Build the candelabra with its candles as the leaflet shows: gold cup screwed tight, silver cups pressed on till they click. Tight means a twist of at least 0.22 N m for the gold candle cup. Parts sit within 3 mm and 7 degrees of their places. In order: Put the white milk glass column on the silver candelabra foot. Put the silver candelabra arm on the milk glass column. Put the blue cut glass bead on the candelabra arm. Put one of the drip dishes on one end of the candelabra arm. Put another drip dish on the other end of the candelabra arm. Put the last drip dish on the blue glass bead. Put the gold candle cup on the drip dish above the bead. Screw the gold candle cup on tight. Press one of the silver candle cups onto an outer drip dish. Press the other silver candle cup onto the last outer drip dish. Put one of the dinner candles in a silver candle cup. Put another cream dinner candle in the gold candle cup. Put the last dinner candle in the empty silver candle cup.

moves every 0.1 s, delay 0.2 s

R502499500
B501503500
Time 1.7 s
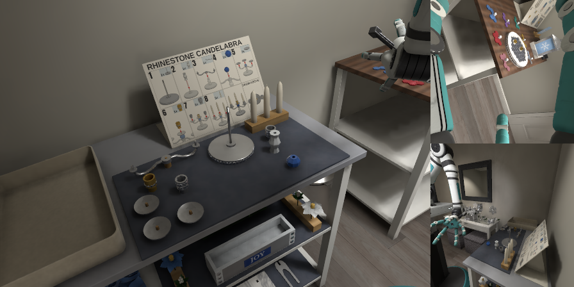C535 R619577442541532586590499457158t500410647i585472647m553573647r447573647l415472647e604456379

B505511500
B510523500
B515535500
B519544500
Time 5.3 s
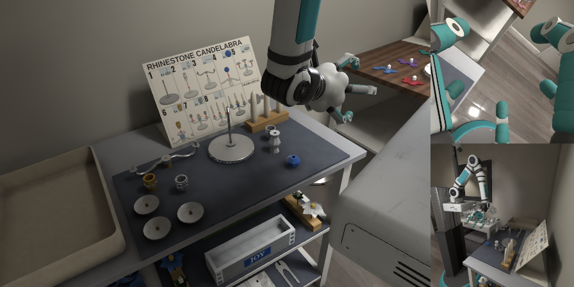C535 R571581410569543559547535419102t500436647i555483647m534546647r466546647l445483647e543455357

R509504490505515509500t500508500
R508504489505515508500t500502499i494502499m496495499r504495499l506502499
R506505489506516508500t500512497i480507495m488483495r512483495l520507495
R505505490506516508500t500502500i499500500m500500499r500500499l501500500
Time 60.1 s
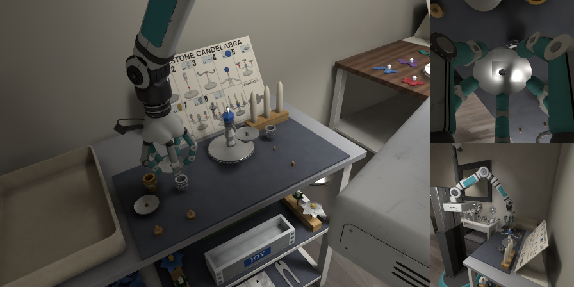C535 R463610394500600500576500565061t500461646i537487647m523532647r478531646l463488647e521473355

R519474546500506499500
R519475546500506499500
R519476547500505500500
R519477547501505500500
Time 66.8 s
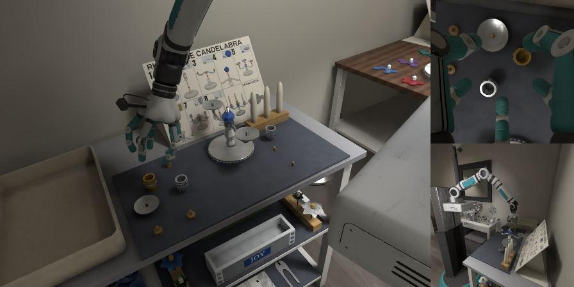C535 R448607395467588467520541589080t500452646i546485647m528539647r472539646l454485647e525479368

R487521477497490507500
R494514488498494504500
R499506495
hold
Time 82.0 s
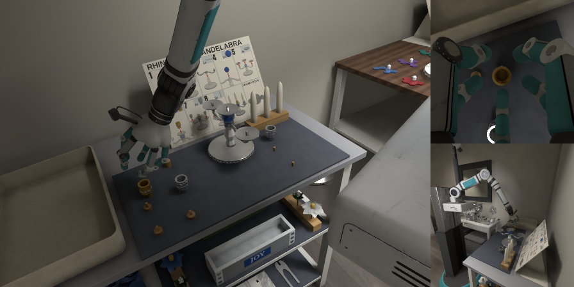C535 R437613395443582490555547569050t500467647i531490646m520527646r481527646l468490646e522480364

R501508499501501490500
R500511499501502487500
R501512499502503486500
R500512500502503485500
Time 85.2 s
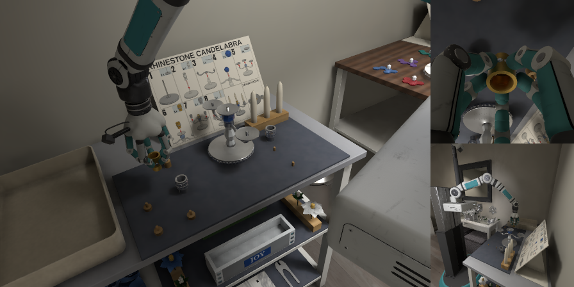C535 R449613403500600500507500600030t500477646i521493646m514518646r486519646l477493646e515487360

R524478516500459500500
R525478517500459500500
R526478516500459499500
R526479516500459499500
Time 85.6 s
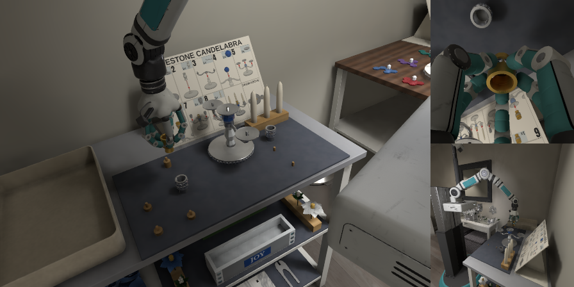C535 R459604410499600500449499586030t500477646i521493646m514518646r486519646l478493646e522478362

R525480517500460500500
R526480517500460500500
R526480517500459499500
R527480517500459499500
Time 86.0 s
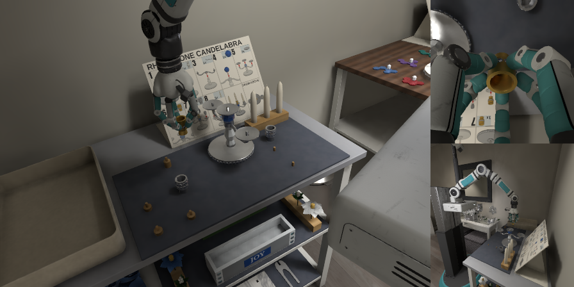C535 R469595418499600500409499542030t500477646i521493646m514518646r486519646l478493646e529471363

R527481518500459500500
R527482518500459500500
R528484518500459500500
R528485518500460500500
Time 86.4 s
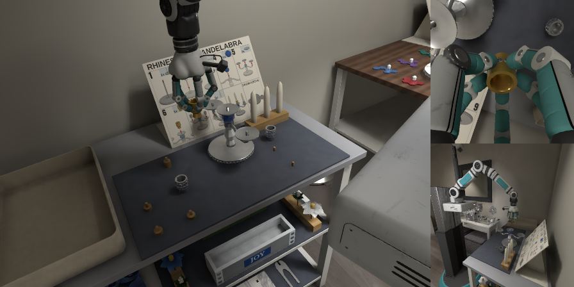C535 R478588424500600500401500490030t500477646i521493646m514518646r486519646l478493646e536465365

R528486519501460500500
R529489519501460499500
R527496517500462499500
R524502516500465500500
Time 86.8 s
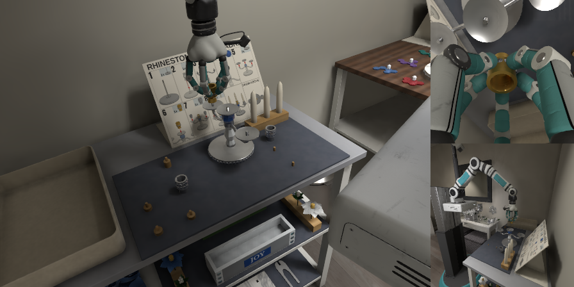C535 R491582434499600500429500430030t500477646i521493646m514518646r486519646l478493646e543462367

R516508511500472500500
R509510505500480500500
R503507500501489500500i489505495m489488492l515503493
hold
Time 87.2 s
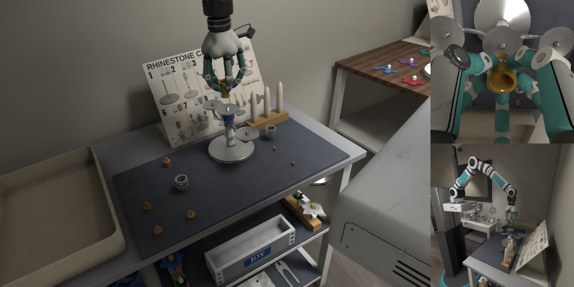C535 R499584440500600499468499405030t500477646i521493646m514518646r486519646l478493646e547463370

R501499499t500506498i493503497m491491495r506492496l511502496
hold
R501500500t500507497l511502495
R501506499
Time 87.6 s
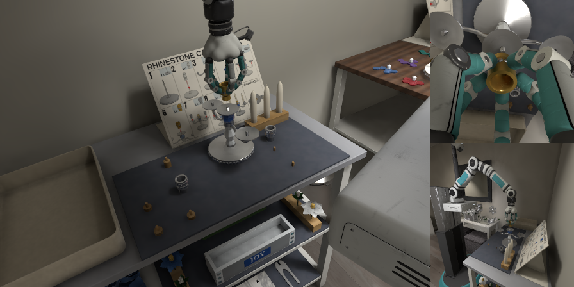C535 R500585440500600500474500403030t500477646i521493646m513518646r486519646l477492647e546463370

R502513499
R502514499
R501510499
R501507499
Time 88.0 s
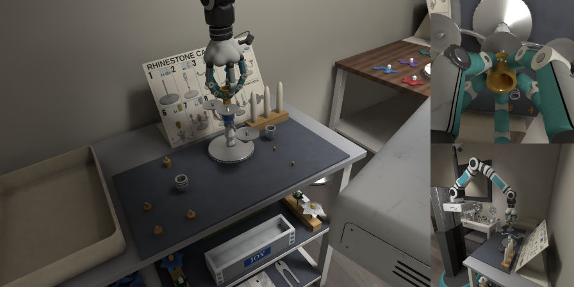C535 R500589440500600500474500403030t500477647i521493646m513518647r485519646l477492647e546464371

R501506499
R501505499m492491494r508493496l511504495
R501505500
R501503500
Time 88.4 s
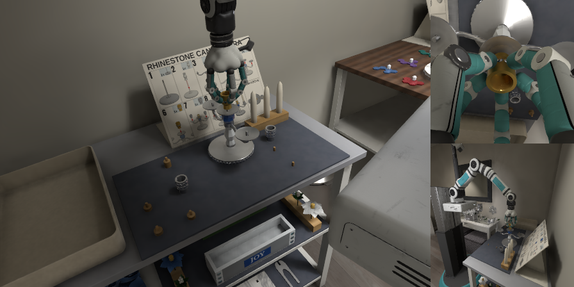C535 R500593439500600500474500403030t500477647i521493646m513518647r485519646l477492647e545466373

hold
hold
R501500500500506500500
R501500500500513500500
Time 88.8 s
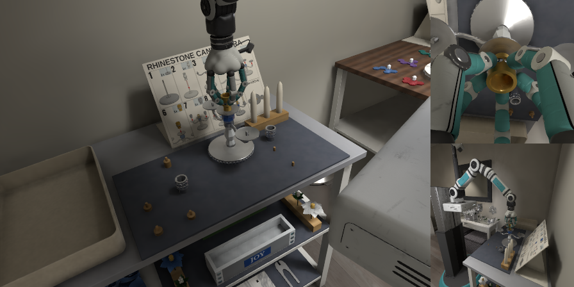C535 R500594439500600500474500403030t500477647i521493646m513518646r486519646l477492647e544467373

R501500499500523500500m491490494r507491495l512503494
R501500499500533500500t500508496i491503496m490489492r508490494l513503493
R501500500500543500500t500510495i490504495m489488491r508489493l515503492
R502500500500549500500i489504494m488487491
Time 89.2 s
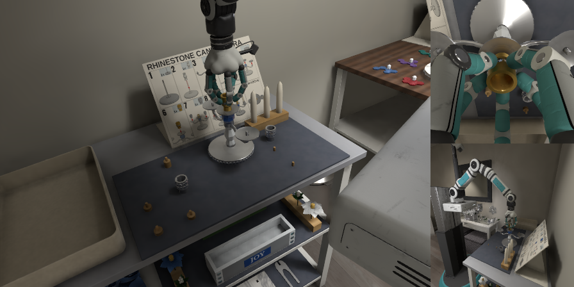C535 R500594439500600500451500413030t500477646i521493646m514518646r486520646l477493647e544467373

R502499500500552500500i489505495
R502499500500553500500
R502499500500552500500
R502499500500552500500
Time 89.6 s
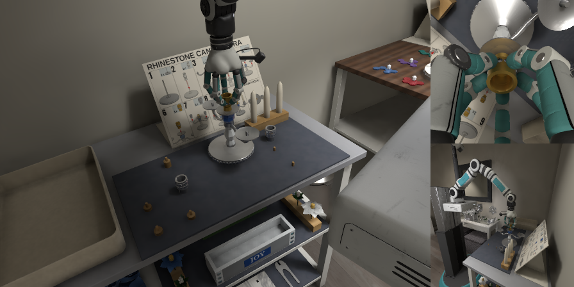C535 R500594439500600500409500459030t500477646i521493646m514518646r486519646l478493646e544467373

R502500500500552500500
R502500500500552500500
R502499500500553500500
R502499500500553500500
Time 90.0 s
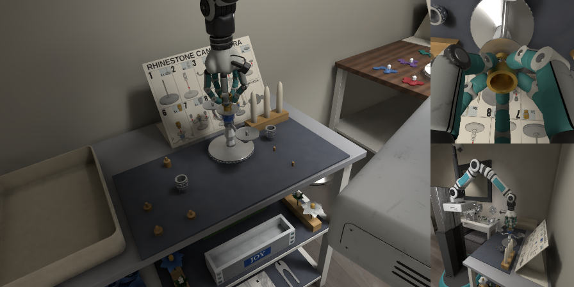C535 R500594439500600500410500543030t500477646i521493646m514518646r487519646l478493646e544467373

R502500500500552500500
R502499500500552500500
R503499500500552500500
R503500500500552500500
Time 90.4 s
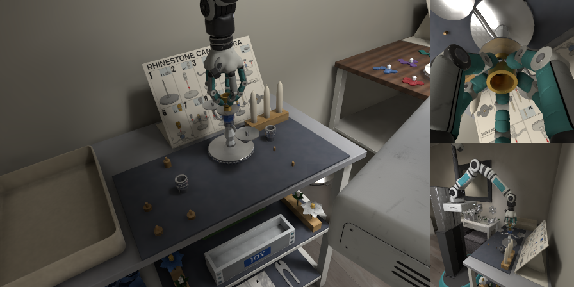C535 R499594439500600500466500594030t500477646i521493646m514518646r487519646l478493646e544467373

R503499500500552500500
R503499499500553500500m487488491r507489494l515502493
R503500499500553500500
R502500499500552500500
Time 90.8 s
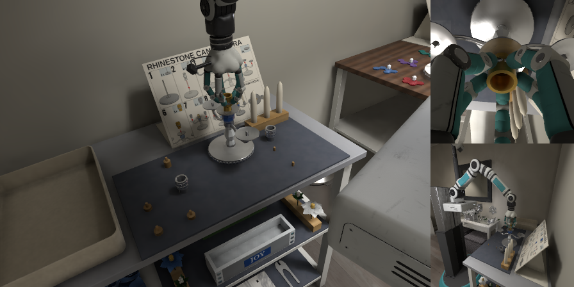C535 R499594440500600500542500591030t500477646i521493646m514518646r487519646l478493646e544467374

R502499499500552500500
R502499499500552500500
R502500499500552500500
R502499499500552500500
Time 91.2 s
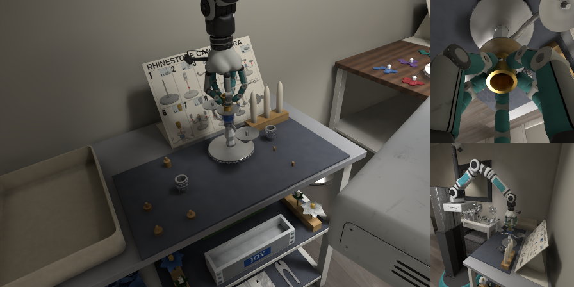C535 R500594440500600500594500535030t500477646i521493646m514518646r486519646l478492646e544467373

R502499499500552500500
R502500499500547500500
R502499499500540500500
R502499499500529500500
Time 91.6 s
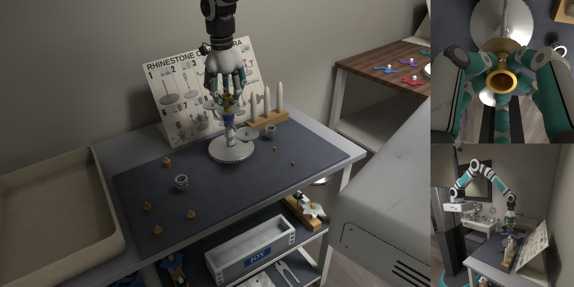C535 R500594440500600500592500461030t500477646i521493646m514518646r486519646l478492646e544467373

R501500499500519500500
R501499499500510500500
hold
hold
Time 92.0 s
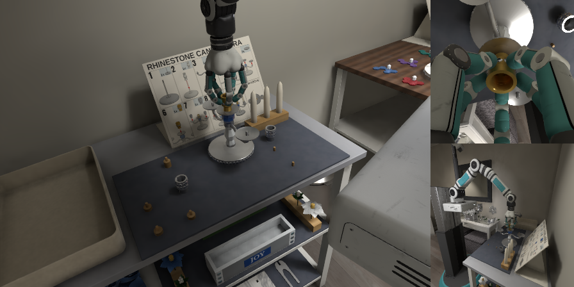C535 R500594440500600500570500429030t500477646i521493646m513518646r486519646l478492646e544467373

R501499499500497500500t501508496i492504495m490491493r507492495l512503494
R501500499499493500500t500503499i497502499m496496498r503497499l505501498
R501500499499483500500t500499500i500499500m501500500r500501500l499500500
R501499499500471500500i500499500m501500500
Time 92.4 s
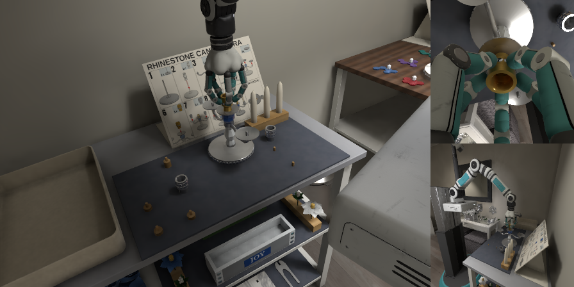C535 R500594440500600500572500430030t500476646i521493646m513518646r486519646l478491646e544467373

R501500499500459500500t500499500i501500500m501501500r500501500
R501500499500451500500i501500500r500501500l499500500
R501499499500448500500t500498500i502499500m501502500r499502500l497500500
R501499500500448500500t500496500i503498500m502503500r498503500l496499500
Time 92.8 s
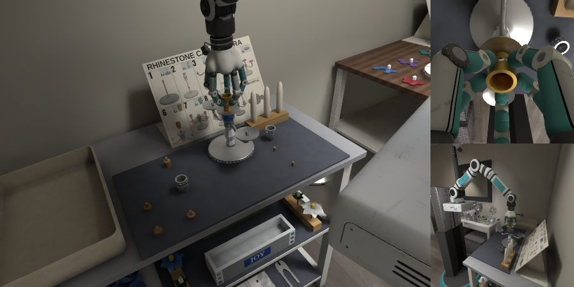C535 R500594439500600500596499471034t500474647i523493647m515519646r485520646l476491647e544467374

R501499500500448500500t500496499i503498499r499502500
R501499500500447501500t500498500i502499500r499501500
R501498500500447501500i502499500m501502500r499501500l499500500
R502499500500448500500i501500500
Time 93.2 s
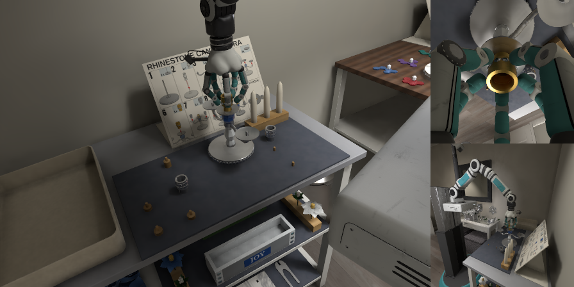C535 R500594439501600500588499547040t500470646i526491646m516522646r484522646l473490647e544468374

R501499499500448500500i501500500r499501500
R501499499500447500500
R501499500500447500500r500501500
R501499500500447500500
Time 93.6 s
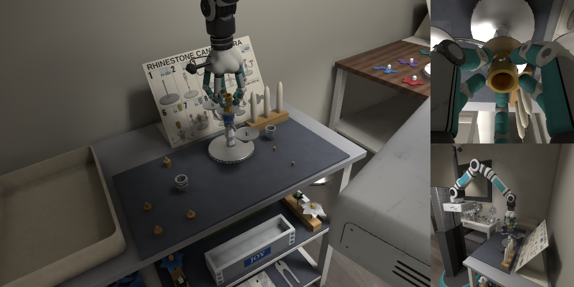C535 R500594439500600500530500595042t500470647i527491647m517523646r483523646l472490647e544467373

R501499500500447500500
R501499499500448500500
R501499499500448500500
R501499499500447500500
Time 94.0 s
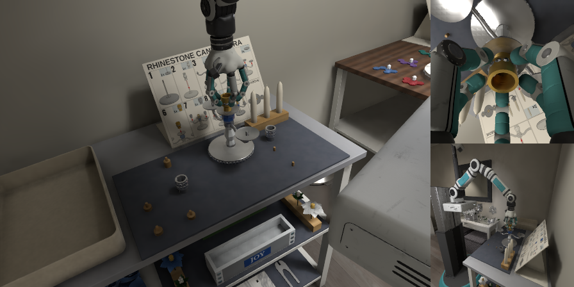C535 R500594440500600500453500588042t500470647i528491647m517523646r483524646l472490647e544467374

R501499500500447500500
R501499500500448500500
R501499500500448500500
R501499499500447500500
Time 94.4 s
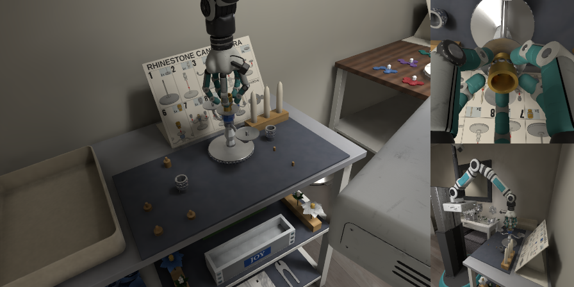C535 R500594440500600500405500530042t500470647i528491647m517523646r483524646l472490647e544467373

R501499499500447500500
R501499499500447500500
R501499500500448500500
R501499500500448500500
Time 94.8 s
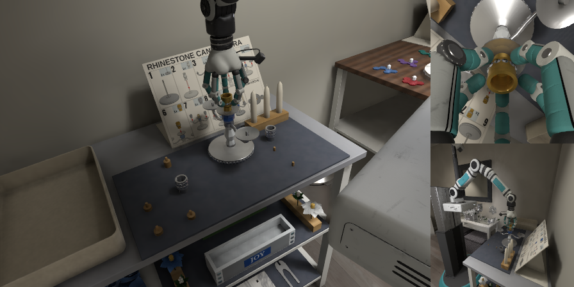C535 R500594439500600500411500454042t500470647i528491647m517523646r483524646l472490647e544467374

R502499499500447500500
R502499499500447501500
R501499500500448501500t500501500i499501500l501501500
R501499500501453500500t500505500i496502500m498497500r502497500l504502500
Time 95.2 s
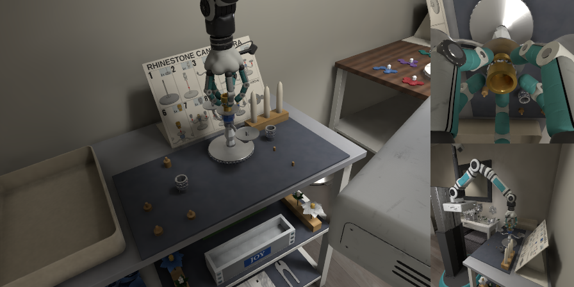C535 R500594439500600500470500405042t500470647i528491647m517523646r483524646l472490647e544467374

R501499499501461500500t500506500i495502500l505502500
R501498499500474500500t500506500i495502500m497497500r502497500l505502500
R501499500500486500500t500506500i495501500m497496500r503497500l505502500
R501500499500498500500t500501499i495501499r503497500l501500499
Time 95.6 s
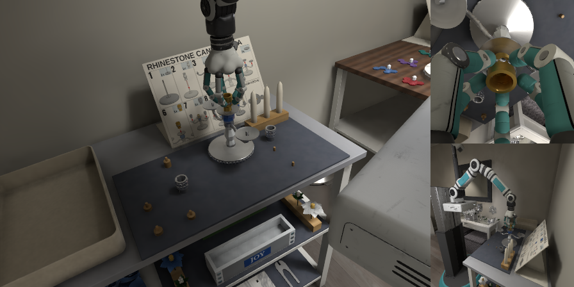C535 R500594439500600500533500406036t500475647i524492647m515521646r484522646l475492647e544467373

R501499499500508500500i497501500m501500500r500501500
R501500499500520500500t500505498i495502498m497496498r502496498l507503497
R501500499500531500500t500510496i490505495m494493496r505492496l513505495
R501499499500541500500t500510496i490505494m493492495r505490495l513504495
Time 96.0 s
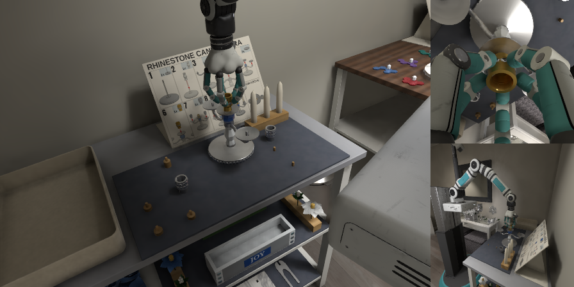C535 R500594440500600500531500405033t500476647i522492647m515520647r486521647l476492647e544467373

R501499499500548501500t500510495i488505493m493491494r506489494l513504494
R501499499500552501500t500510495i487506493m492490493r506488494l514504493
R501499499500553500500t500511495i486506492m491489493r507488493l515504492
R501499499500554500500
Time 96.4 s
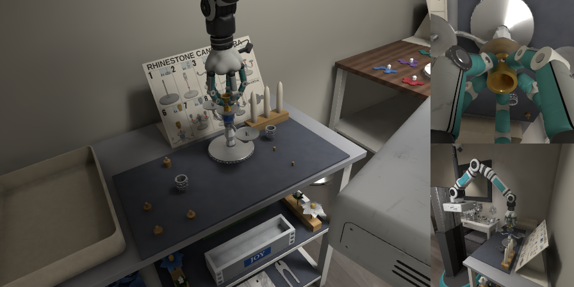C535 R500594440500600500478500402030t500478647i521493646m514519646r486520646l477493647e544467373

R501499499500554500500i487506493l515504493
R501499500500553500500r506487494
R501499500500553500500
R501499500500554501500
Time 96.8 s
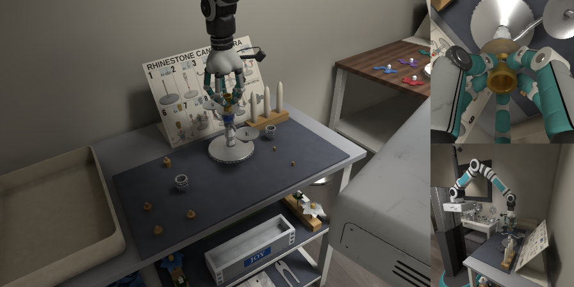C535 R500594439500600500410500456030t500478646i521493646m513519646r486520646l478493646e544467373

R501499500500554501500
R501499500500553500500
R501499500500553500500
R501499501500554500500
